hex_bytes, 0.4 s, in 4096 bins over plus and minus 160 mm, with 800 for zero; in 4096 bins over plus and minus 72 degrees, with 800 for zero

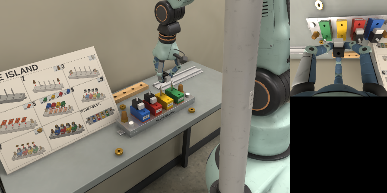R 59 431 819, -6 99 12, -99 -4 -12, 28, tips 0 -22 146, 20 11 146, -18 10 145. Base. Camera 586, -2 54 84, 100 3 0

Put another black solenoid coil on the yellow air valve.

83284B8917FA8057BEE82800800800800800800800800800800800800
